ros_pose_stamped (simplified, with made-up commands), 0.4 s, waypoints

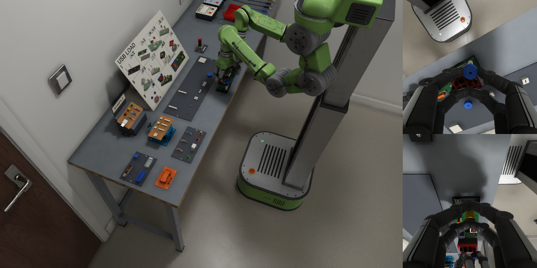R 387 -74 904, 1 36 -93, -100 0 -1, 0, tips 18 -7 146, 18 6 146, -18 5 145, -18 -8 145. L 392 63 931, 0 0 -100, 50 86 0, 17, tips 19 17 146, 18 -16 146, -18 -5 141, -18 5 141. Base. Camera 87 1127 1997, 22 -54 -81, -93 -37 -1
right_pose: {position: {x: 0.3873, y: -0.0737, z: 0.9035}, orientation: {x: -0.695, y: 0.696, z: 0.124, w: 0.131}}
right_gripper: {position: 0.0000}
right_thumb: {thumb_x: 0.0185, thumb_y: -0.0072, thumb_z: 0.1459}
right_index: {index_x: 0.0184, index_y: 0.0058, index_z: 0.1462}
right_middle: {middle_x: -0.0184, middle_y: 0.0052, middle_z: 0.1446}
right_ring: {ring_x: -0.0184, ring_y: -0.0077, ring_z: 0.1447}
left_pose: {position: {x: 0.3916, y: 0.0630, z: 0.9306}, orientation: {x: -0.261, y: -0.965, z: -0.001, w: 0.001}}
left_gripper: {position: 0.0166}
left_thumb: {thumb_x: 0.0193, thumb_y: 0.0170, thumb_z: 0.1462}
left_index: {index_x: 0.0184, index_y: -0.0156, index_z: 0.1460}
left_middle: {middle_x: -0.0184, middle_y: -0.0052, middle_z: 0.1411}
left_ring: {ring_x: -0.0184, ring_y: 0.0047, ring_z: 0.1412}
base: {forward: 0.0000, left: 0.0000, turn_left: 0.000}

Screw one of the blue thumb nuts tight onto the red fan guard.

right_pose: {position: {x: 0.3855, y: -0.0744, z: 0.8958}, orientation: {x: -0.695, y: 0.698, z: 0.123, w: 0.123}}
right_thumb: {thumb_x: 0.0185, thumb_y: -0.0045, thumb_z: 0.1448}
right_index: {index_x: 0.0184, index_y: 0.0030, index_z: 0.1452}
right_middle: {middle_x: -0.0184, middle_y: 0.0032, middle_z: 0.1447}
right_ring: {ring_x: -0.0184, ring_y: -0.0056, ring_z: 0.1448}
left_pose: {position: {x: 0.3792, y: 0.0542, z: 0.9314}, orientation: {x: -0.665, y: -0.747, z: -0.001, w: 0.000}}
left_gripper: {position: 0.0022}
left_thumb: {thumb_x: 0.0184, thumb_y: -0.0095, thumb_z: 0.1338}
left_index: {index_x: 0.0184, index_y: 0.0193, index_z: 0.1266}
left_middle: {middle_x: -0.0184, middle_y: 0.0152, middle_z: 0.1297}
left_ring: {ring_x: -0.0184, ring_y: -0.0158, ring_z: 0.1298}
base: {forward: 0.0001, left: 0.0000, turn_left: 0.000}
